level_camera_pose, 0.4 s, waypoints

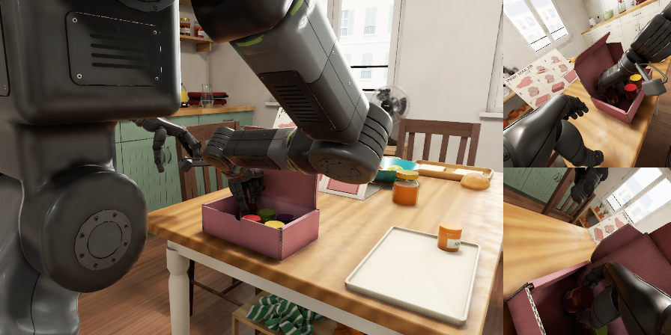R -6 299 863, 24 96 15, 16 -19 97, 38, tips 13 20 124, 24 72 125, 6 73 126, -10 43 55, -22 42 51. L -183 200 906, 20 97 -15, -93 14 -35, 76, tips 15 -1 124, 21 -92 125, 4 -92 125, -13 -93 122, -28 -94 107. Base. Camera 353, 0 22 97, 100 -1 0
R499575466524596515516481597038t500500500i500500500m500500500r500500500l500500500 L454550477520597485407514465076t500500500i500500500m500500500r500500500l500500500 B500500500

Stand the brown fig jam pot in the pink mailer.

R499575466524596514517481597046t500496500i500504500m500504500 L454550476520597485407513465076t500501500i500500501l500499500
